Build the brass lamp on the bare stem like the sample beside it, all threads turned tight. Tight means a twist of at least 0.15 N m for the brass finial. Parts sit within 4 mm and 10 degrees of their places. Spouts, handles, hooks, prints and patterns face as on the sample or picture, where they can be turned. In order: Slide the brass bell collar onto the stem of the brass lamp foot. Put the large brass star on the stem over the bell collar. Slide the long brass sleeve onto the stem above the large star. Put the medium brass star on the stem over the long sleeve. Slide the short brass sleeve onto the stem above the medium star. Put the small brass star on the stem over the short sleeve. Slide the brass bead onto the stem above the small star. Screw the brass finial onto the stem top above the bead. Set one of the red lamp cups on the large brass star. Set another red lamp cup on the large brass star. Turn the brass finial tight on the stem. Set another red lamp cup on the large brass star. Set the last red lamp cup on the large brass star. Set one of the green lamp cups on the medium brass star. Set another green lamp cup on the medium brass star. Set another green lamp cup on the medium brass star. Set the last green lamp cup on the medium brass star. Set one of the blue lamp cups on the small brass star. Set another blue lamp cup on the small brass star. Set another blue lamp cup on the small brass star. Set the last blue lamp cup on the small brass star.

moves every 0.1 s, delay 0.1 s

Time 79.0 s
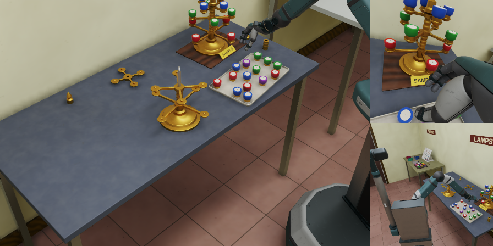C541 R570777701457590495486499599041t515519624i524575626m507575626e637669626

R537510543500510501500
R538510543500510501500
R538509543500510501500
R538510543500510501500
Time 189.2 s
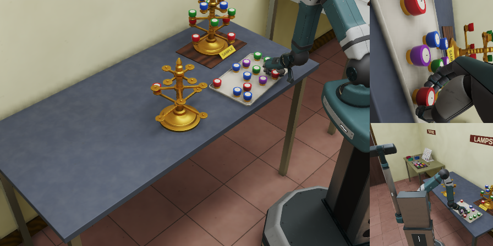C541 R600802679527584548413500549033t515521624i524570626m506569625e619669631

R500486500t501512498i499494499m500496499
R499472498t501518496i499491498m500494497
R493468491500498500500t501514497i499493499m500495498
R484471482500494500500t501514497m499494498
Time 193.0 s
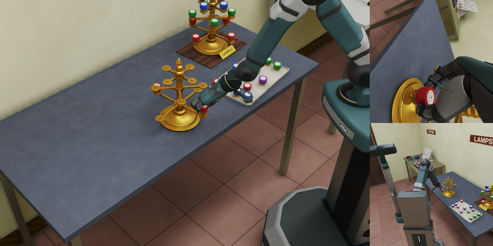C541 R517780593479587544409499459030t516524624i524569625m506569625e595655578

R500507500497503499500
R501508501
R501506500
hold
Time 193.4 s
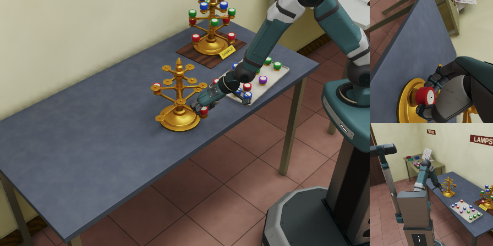C541 R517783593482589542407499463030t516524624i524569625m506569625e593657578

hold
hold
R501500502
R502500503500501500500
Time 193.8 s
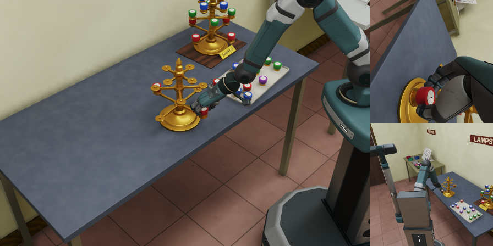C541 R518783593482589542407499463030t516524624i524569625m506569625e593657579

R503500504
R503500504500501500500
hold
hold
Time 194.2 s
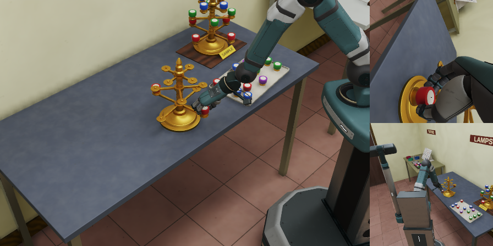C541 R519783594482589542407499464030t516524624i524569625m506569625e593657579

hold
R500500499t500510498i499494499m500496499
R499500498t500501500i500499500m500499500
R498499498t500498500i500502500m500502500
R498497497500499500500t500496500i500504500m500504500
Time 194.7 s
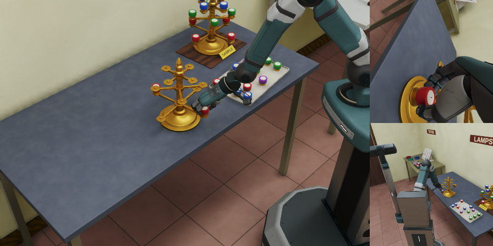C541 R518783594482589542407499463033t515522624i524570626m506570625e593657579

R499487498t500493500i500509500m500509500
R501474499499500499500t500499500i500503500m500502500
R507463499497502497500t500497500i500504500m500504500
R513458498495504494500
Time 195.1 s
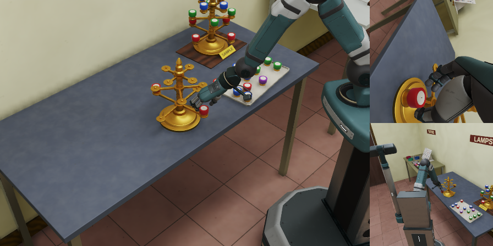C541 R518776593483589541407499464042t515518624i524576626m506575625e597653578

R516454497493506491500
R516453496491508488500
R513454498491510487500
R511456501491511487500
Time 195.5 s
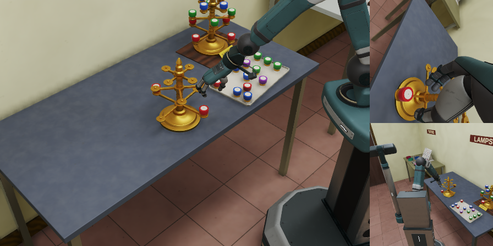C541 R526757591499595533404509472045t515517624i524577626m506577625e614644575

R510457502492511487500
R510458503492512487500
R509459503493512487500
R508460503494512488500
